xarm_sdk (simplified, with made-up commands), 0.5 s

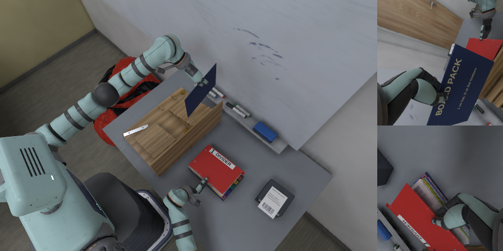R 479 -201 827, 99 8 -9, -8 -11 -99, 0, tips 15 35 104, 18 43 106, 7 43 104. L 685 26 1145, 41 0 -91, 1 100 0, 0, tips 12 -33 104, 16 -44 105, 2 -42 105. Base. Camera 308 -381 1872, 26 37 -89, 73 -68 -8
right.set_servo_cartesian([478.7, -201.3, 827.3, -95.2, -5.8, -84.7])
right.set_gripper_position(0)
right.move_thumb(14.6, 34.5, 104.4)
right.move_index(18.3, 42.8, 105.5)
right.move_middle(7.1, 43.0, 104.2)
left.set_servo_cartesian([684.5, 25.6, 1145.1, 179.9, 24.1, 179.6])
left.set_gripper_position(0)
left.move_thumb(12.4, -32.6, 104.4)
left.move_index(16.2, -43.6, 104.6)
left.move_middle(2.4, -42.0, 104.8)
base.move(0.0, 0.0, 0.0)

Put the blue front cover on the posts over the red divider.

right.set_servo_cartesian([477.7, -200.4, 825.9, -108.3, -16.4, -87.5])
right.move_thumb(18.9, 64.8, 87.2)
right.move_index(15.2, 21.9, 94.2)
right.move_middle(4.1, 33.1, 98.3)
left.set_servo_cartesian([652.2, -16.8, 1216.7, 190.3, 22.1, 198.1])
left.move_thumb(11.1, -48.7, 98.0)
left.move_index(16.4, -34.2, 100.5)
left.move_middle(3.9, -36.0, 101.9)
